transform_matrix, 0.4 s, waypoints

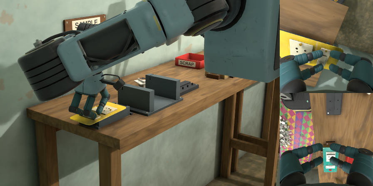R 394 -432 144, 0 0 -100, 100 0 0, 14, tips 19 -15 109, 19 15 109, -19 15 109, -19 -15 110. L 438 154 28, 12 -4 -99, -29 96 -7, 13, tips 19 15 109, 19 -15 109, -19 -14 109, -19 14 109. Base. Camera -313 898 434, 59 -75 -31, -79 -62 0
right matrix: -0.001 1.000 0.001 0.394 1.000 0.001 -0.003 -0.432 -0.003 0.001 -1.000 0.144; gripper: 0.014; thumb: 0.019 -0.015 0.109; index: 0.019 0.015 0.109; middle: -0.019 0.015 0.109; ring: -0.019 -0.015 0.110
left matrix: -0.950 -0.288 0.117 0.438 -0.294 0.955 -0.036 0.154 -0.101 -0.069 -0.993 0.028; gripper: 0.013; thumb: 0.019 0.015 0.109; index: 0.019 -0.015 0.109; middle: -0.019 -0.014 0.109; ring: -0.019 0.014 0.109
base: 0.000 0.000 0.000

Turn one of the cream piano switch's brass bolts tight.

right matrix: -0.001 1.000 0.002 0.394 1.000 0.001 -0.003 -0.432 -0.003 0.002 -1.000 0.144; gripper: 0.013; middle: -0.019 0.016 0.109
left matrix: -0.932 -0.343 0.119 0.438 -0.349 0.937 -0.033 0.154 -0.100 -0.072 -0.992 0.026; index: 0.019 -0.014 0.109; middle: -0.019 -0.015 0.109
